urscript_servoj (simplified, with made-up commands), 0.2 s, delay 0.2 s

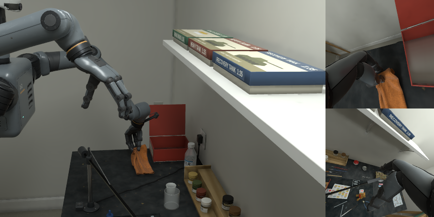R joints 62 129 -45 97 -74 74 -158, 448 -481 539, -1 -1 -100, 91 -42 0, 96, tips 17 -13 122, 29 106 123, 6 107 125, -18 107 121. L joints 88 53 -120 90 98 -67 172, 565 298 74, 14 -22 -96, 53 -81 26, 0, tips 15 -36 124, 24 -52 126, 6 -52 125, -13 -47 121. Torso joints 695. Base. Camera 486 -1364 822, 11 94 -31, 99 -11 3
right: servoj([1.0838, 2.2432, -0.7922, 1.6963, -1.2852, 1.2961, -2.7648])
right: rq_move(0)
right: set_thumb([0.017, -0.013, 0.122])
right: set_index([0.029, 0.106, 0.123])
right: set_middle([0.006, 0.107, 0.125])
right: set_ring([-0.018, 0.107, 0.121])
left: servoj([1.5366, 0.9303, -2.0893, 1.5685, 1.7119, -1.1730, 2.9939])
left: rq_move(254)
left: set_thumb([0.015, -0.036, 0.124])
left: set_index([0.024, -0.052, 0.126])
left: set_middle([0.006, -0.052, 0.125])
left: set_ring([-0.013, -0.047, 0.121])
set_torso([0.695])
set_base([0.000, 0.000, 0.0000])

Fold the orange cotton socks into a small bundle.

right: servoj([1.0835, 2.2432, -0.7934, 1.6959, -1.2853, 1.2951, -2.7655])
left: servoj([1.4748, 0.9798, -2.1407, 1.5933, 1.6433, -1.0855, 2.9926])
left: rq_move(242)
left: set_thumb([0.017, -0.031, 0.122])
left: set_index([0.025, -0.065, 0.125])
left: set_middle([0.006, -0.064, 0.124])
left: set_ring([-0.014, -0.067, 0.122])
set_base([0.000, 0.000, -0.0003])
